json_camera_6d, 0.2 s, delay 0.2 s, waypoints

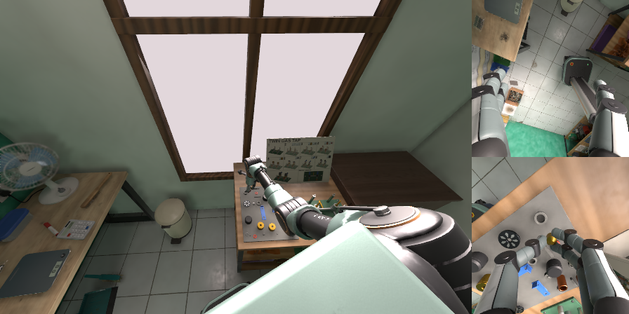R 88 184 932, 3 65 76, 45 -69 57, 4, tips 0 -13 145, 12 10 147, -12 6 147. L -553 217 262, 0 68 73, 90 -32 30, 126, tips 0 75 145, 12 -74 147, -12 -74 147. Base. Head -26 46. Camera 862, 0 -70 -72
{"right": {"position": [0.088, 0.184, 0.932], "rotation": [-0.893, -0.325, 0.310, 0.448, -0.685, 0.574], "gripper": 0.004, "thumb": [0.000, -0.013, 0.145], "index": [0.012, 0.010, 0.147], "middle": [-0.012, 0.006, 0.147]}, "left": {"position": [-0.553, 0.217, 0.262], "rotation": [-0.434, -0.657, 0.616, 0.901, -0.317, 0.297], "gripper": 0.126, "thumb": [0.000, 0.075, 0.145], "index": [0.012, -0.074, 0.147], "middle": [-0.012, -0.074, 0.147]}, "base": [0.000, 0.000, 0.000], "head": [-0.449, 0.801]}

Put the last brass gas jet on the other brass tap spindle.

{"right": {"position": [0.089, 0.184, 0.931], "rotation": [-0.895, -0.320, 0.311, 0.445, -0.683, 0.579], "gripper": 0.000, "thumb": [0.000, -0.001, 0.140], "index": [0.012, -0.001, 0.142], "middle": [-0.012, -0.002, 0.143]}, "left": {"position": [-0.553, 0.218, 0.262], "rotation": [-0.434, -0.659, 0.614, 0.901, -0.315, 0.299], "gripper": 0.126, "thumb": [0.000, 0.075, 0.145], "index": [0.012, -0.074, 0.147], "middle": [-0.012, -0.074, 0.147]}, "base": [0.000, 0.000, 0.000], "head": [-0.448, 0.801]}
